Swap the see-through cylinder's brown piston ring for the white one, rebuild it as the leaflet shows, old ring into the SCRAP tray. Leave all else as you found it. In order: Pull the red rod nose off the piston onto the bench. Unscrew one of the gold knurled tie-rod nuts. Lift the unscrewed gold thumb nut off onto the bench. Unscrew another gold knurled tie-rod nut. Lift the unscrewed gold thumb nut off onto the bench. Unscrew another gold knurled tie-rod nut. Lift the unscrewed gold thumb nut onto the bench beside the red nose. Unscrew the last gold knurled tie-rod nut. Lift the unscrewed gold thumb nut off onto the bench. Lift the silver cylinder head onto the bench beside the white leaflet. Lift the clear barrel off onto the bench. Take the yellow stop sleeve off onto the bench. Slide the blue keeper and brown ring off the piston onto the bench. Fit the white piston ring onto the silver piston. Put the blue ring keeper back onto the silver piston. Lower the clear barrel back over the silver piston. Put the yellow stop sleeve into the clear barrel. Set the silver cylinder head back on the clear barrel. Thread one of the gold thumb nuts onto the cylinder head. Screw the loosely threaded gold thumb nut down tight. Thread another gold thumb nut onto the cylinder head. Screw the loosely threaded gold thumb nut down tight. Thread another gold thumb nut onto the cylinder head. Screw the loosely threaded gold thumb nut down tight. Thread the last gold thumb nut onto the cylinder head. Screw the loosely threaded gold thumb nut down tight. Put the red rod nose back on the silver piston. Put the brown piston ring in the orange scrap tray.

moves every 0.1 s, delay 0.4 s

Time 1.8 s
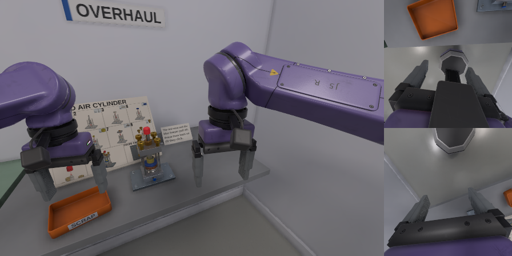C524 R517560319500600500402500479094e588527281 L439567317500600500598500521094e399530245 E488523

hold
R500499500 L500499500
R500496500e500496500 L500496500e500496500
R500491500e500491500 L500491500e500491500
R500486500e500485500 L500486500e500485500
R500482500e500481500 L500481500e500481500
R500477500e500478500 L500477500e500478500
R500473500e499476499 L500473500e501476500
R500471499e498475499 L500471499e502474499
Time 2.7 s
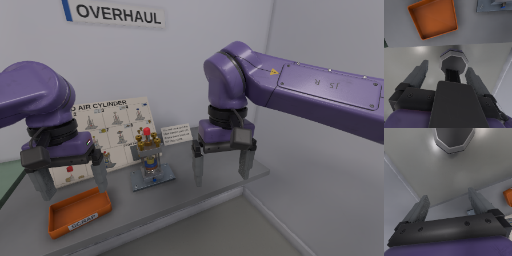C524 R517559319500600500402500479094e588527281 L439566317500600500598500521094e399530245 E488523

R500473499e499475499 L500473499e501475499
R500474500e500476500 L500475499e501475500
R500476500e500476500 L500476500e500476500
R500476500e500476500 L500476501e500476500
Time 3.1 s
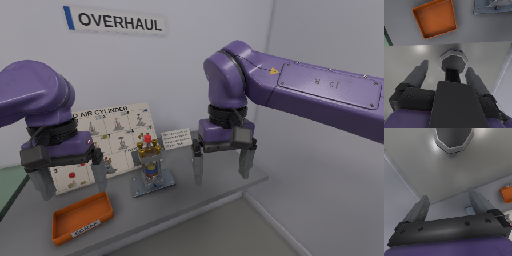C524 R517559320500600500402500479094e588525281 L439566317500600500598500521094e399528245 E488523

R500476500e500476500 L500476500e500476500
R500476500e500476500 L500477500e500476500
R500476500e500476500 L500476500e500476500
R500477500e501476500 L500477500e500476500
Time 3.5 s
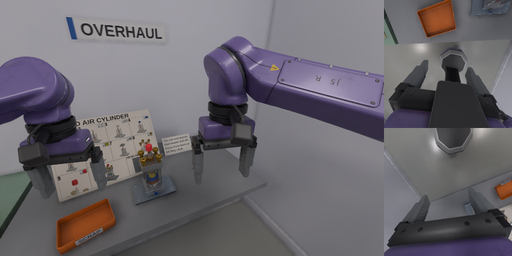C524 R517558319500600500402500479094e588526281 L439565317500600500598500521094e399529245 E488523

R500476500e500476500 L500475500e500476500
R500477500e500476500 L500476500e500476500
R500475500e500476500 L500475500e500476500
R500476500e500476500 L500477500e499476500
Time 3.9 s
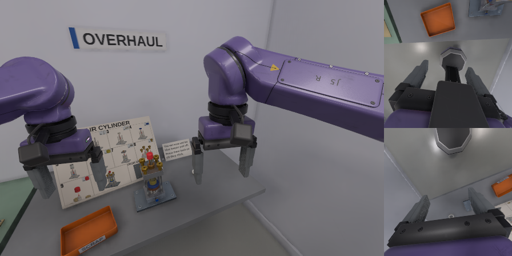C524 R517558319500600500402500479094e588526281 L439565317500600500598500521094e399529245 E488523

R500475500e500476500 L500476500e500476500
R500477500e501477500 L500477500e499477500
R500476500e500477500 L500476499e500476500
R500476500e500476500 L500476499e500476500
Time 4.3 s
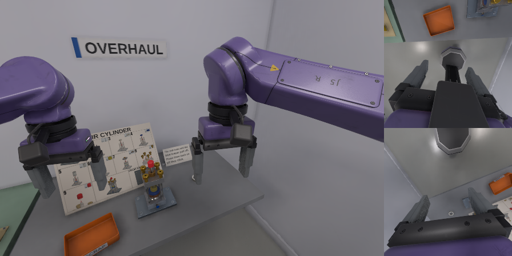C524 R517558319500600500402500479094e588526280 L439565317500600500598500521094e399529245 E488523

R500476500e500476500 L500475500e500476500
R500477499e501476500 L500476500e500476500
R500476500e501476500 L500476500e500476500
R500476500e500476500 L500476500e500476500
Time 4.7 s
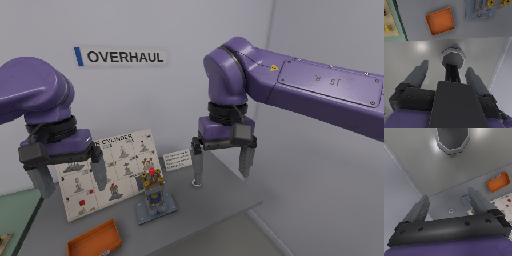C524 R517558320500600500402500479094e588526281 L439565317500600500598500521094e399529245 E488523

R501476500e500476500 L500476500e500476500
R500477500e501476500 L500477500e500476500
R500476500e500476500 L500476500e500476500
R500477500e500476500 L500477500e499477500
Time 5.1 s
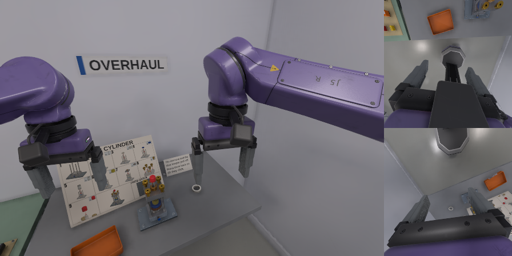C524 R517558319500600500402500479094e588526281 L439565317500600500598500521094e399529245 E488523

R500479500e501478501 L500480500e498478500
R500484500e503480502 L500484500e497480500
R500489500e502486501 L500489500e498486500
L500494500
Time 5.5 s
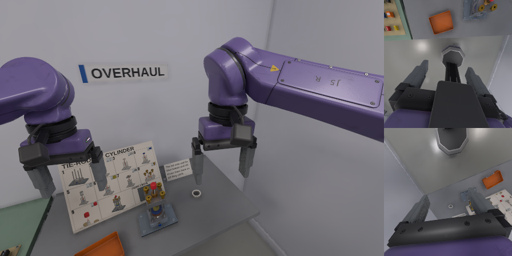C524 R517558320500600500402500479094e588526281 L439565317500600500598500521094e399529245 E488523

hold
hold
B501500499
R500499499 B503500492
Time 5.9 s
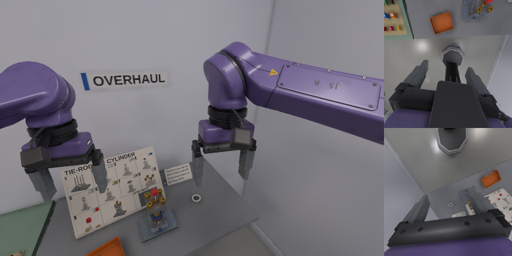C524 R517560320500600500402500479094e588527281 L439567317500600500598500521094e399530245 E488523

B507500479
L501500501 B512500465
L503500503 B517499454
R503501504 B521499443
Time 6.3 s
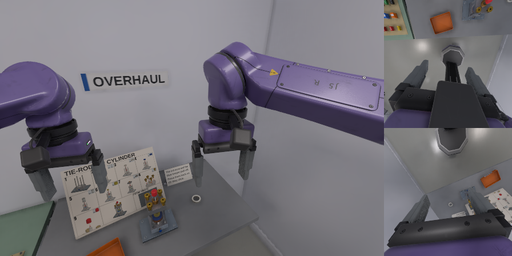C524 R517560320500600500402500479094e588527281 L439567317500600500598500521094e399530245 E488523

B524499435
R502500501 B526498429
B527498424
B528498423
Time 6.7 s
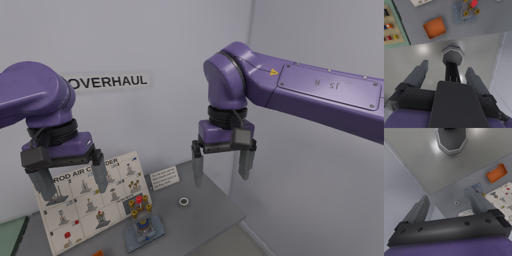C523 R517560319500600500402500479094e587527282 L439566317500600500598500521094e399530242 E488523

B528498424
B527498426
B525498431
B522498439
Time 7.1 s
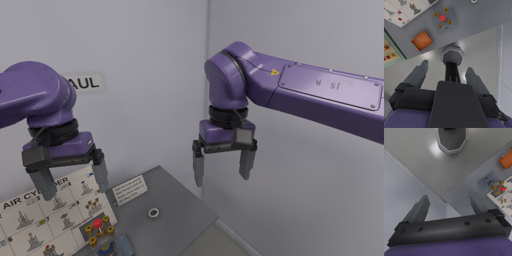C524 R518560319500600500402500479094e587527282 L439567317500600500598500521094e399530241 E488523

B519499448
B515499460
B511499471
R498499498 B506499483
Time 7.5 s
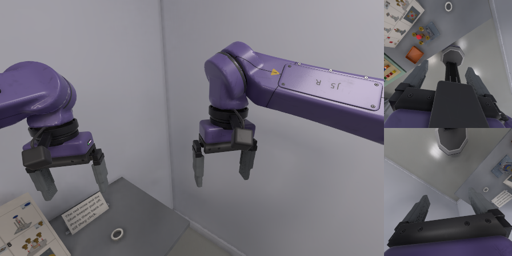C524 R518560319500600500402500479094e587527281 L439567317500600500598500521094e399529241 E488523

L498499498 B503500497
R498499498 L498499497 B502500510
B504500523
B506500535
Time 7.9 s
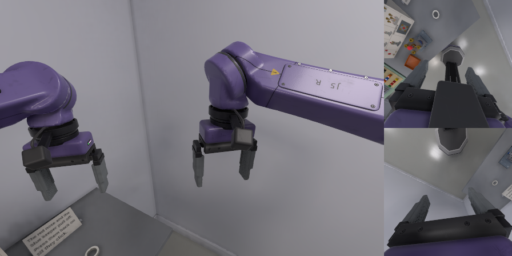C524 R517560319500600500402500479094e588527280 L439567317500600500598500521094e399529244 E488523

L498501501 B508500547
R498501502 B510500557
L498500500 B512500566
B513500573
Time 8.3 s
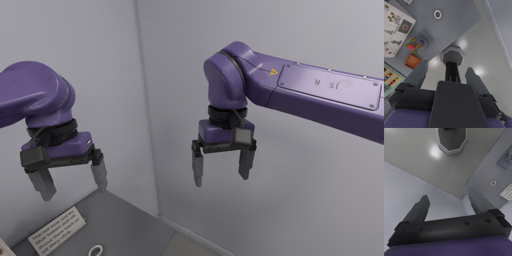C523 R517559320500600500402500479094e589527280 L439566317500600500598500521094e399530247 E488523

R498499499 B513501577
L499500499 B514501580
B514501580
B514501578
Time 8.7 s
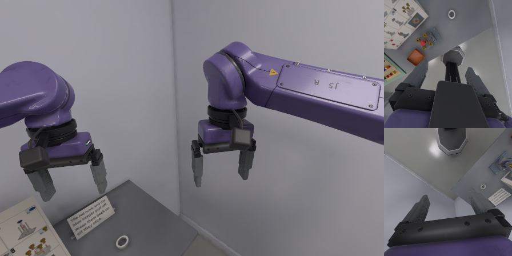C524 R517560319500600500402500479094e590527278 L438566316500600500598500521094e399530247 E488523

B513501573
B512501567
B511500559
B509500549
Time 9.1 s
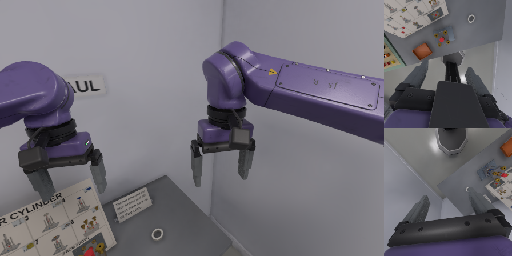C524 R517560319500600500402500479094e590527278 L438567316500600500598500521094e400530247 E488523

B507500538
R502500499 L502499500 B505500525
B502500512
R503500499 L503500500
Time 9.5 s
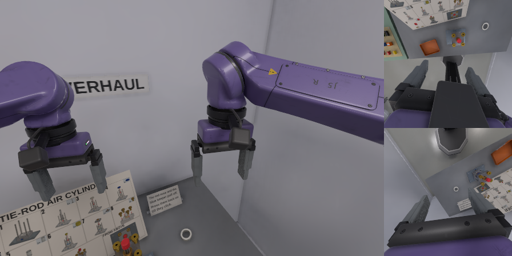C524 R517560319500600500402500479094e590527279 L438567316500600500598500521094e399530246 E488523

hold
hold
hold
R499500501 L499500501
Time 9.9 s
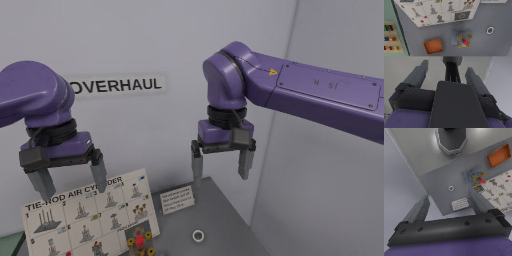C524 R517560319500600500402500479094e589527281 L439567317500600500598500521094e399530245 E488523

hold
hold
hold
E503504
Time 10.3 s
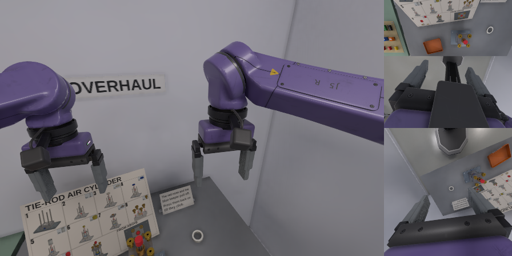C524 R517560319500600500402500479094e588527281 L439567317500600500598500521094e399530245 E488523

E515524
E534554
E552583
E560596
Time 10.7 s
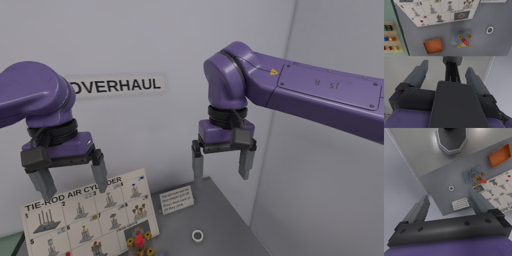C524 R517560319500600500402500479094e588527281 L439566317500600500598500521094e399529245 E488523

E554587
E537559
hold
hold
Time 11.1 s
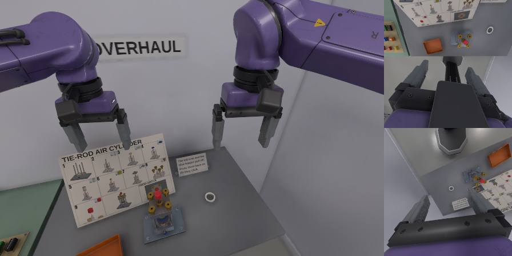C537 R531554318500600500400500494094e595521269 L453561327500600500600500506094e403524262 E497537

hold
hold
hold
hold
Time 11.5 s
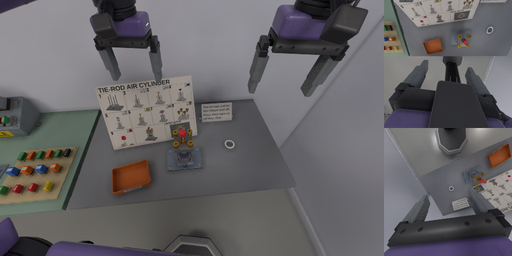C551 R545549315500600500401500510094e601516256 L469556336500600500599500490094e409519280 E506551

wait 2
R500501501501502500500
R501501502501504499500
R502502503502506498500
R503503504503507498500
R503504505504509498500
R504505506504512498500
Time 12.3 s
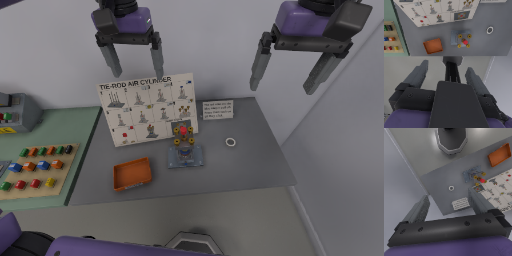C552 R545549315500600501401500512094e601516256 L470556337500600500599500489094e410519281 E506551

R504506508505514497500
R505506509506516497500
R505506510508517497500
R505506510509519497500e503503501
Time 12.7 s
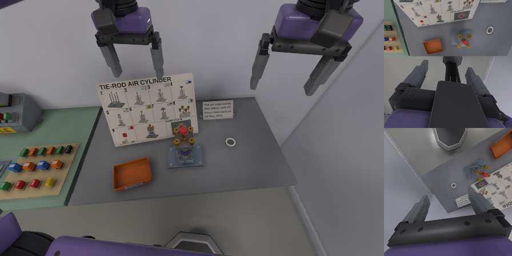C552 R546550317503600504403502522094e601516256 L470556337500600500599500489094e410519281 E506551

R505507511510520498500
R506507513511522499500
R506507514513523499500
R506506514514524500500
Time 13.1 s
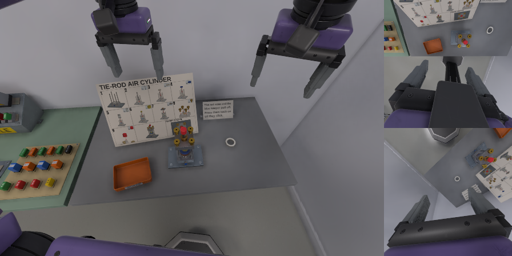C552 R548553320509599511410503543094e601516256 L470556337500600500599500489094e410519281 E506551

R504506515516525501500
R504505515517526503500
R503505516518526505500
R503504516519526507500
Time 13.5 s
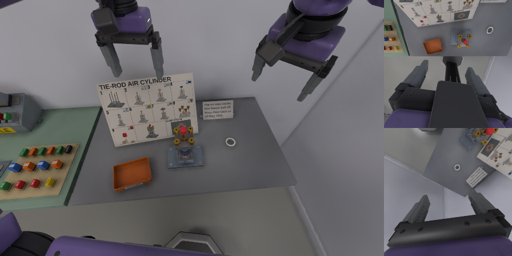C552 R550555325516596523426496567094e602517256 L470556337500600500599500489094e410519281 E506551

R501503516520526508500
R500503516521525510500
R498502516522525513500e503501499
R496501515523524515500e503501498
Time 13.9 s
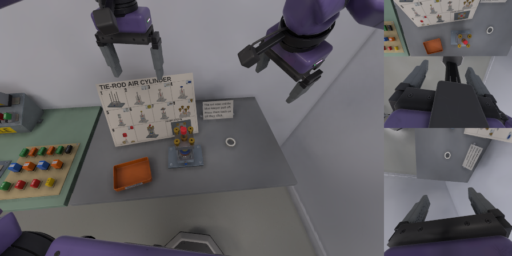C552 R552557331522590537453477585094e603518256 L470556337500600500599500489094e410519281 E506551

R494500514523523517500e503501498
R493500513523521519500e504503500
R491500512523520522500e504503500
R488499511523518524500e504503499
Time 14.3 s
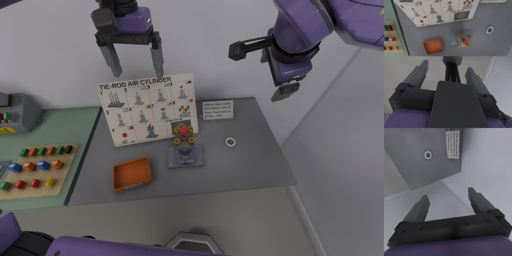C552 R552559337525581553487449585094e604519257 L470556337500600500599500489094e410519281 E506551

R486499509522517527500e503503500
R484498507520515529500e504503500
R481498506519512530500e504503500
R479498505518509531500e503503500
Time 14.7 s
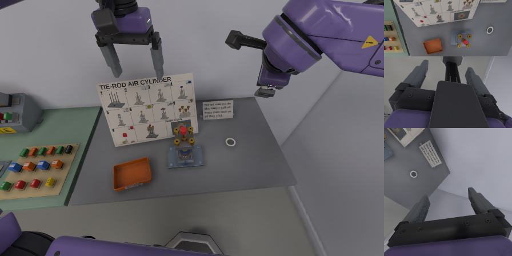C552 R549559342523569569525427564094e605520257 L470556337500600500599500489094e410519281 E506551

R475497506518505532500e503503501
R467493510519498531500e502503503
R454489515520485526500e500504506
R443489516520472515500e499505510
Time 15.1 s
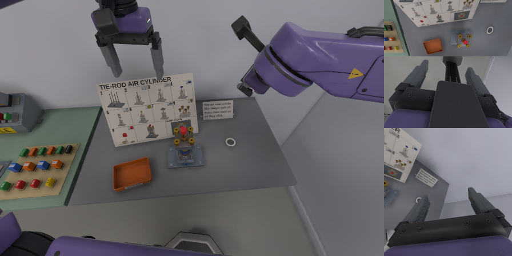C552 R543558345515557581558429540094e606520257 L470556337500600500599500489094e410519281 E506551

R438494511518464504500e498505512
R438503501516460495500e497505513
R442515489512459490500e497506512
R449528479508460486500e498506512
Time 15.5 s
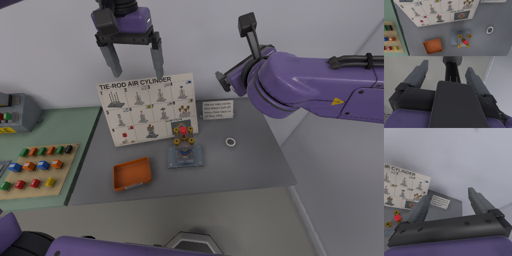C552 R528555350489534593582450528094e606521258 L470556337500600500599500489094e410519281 E506551

R458541471504461483500e498506512
R469551466501463481500e498506512
R481560463498465478500e498507511
R493565462496468475500e497506511
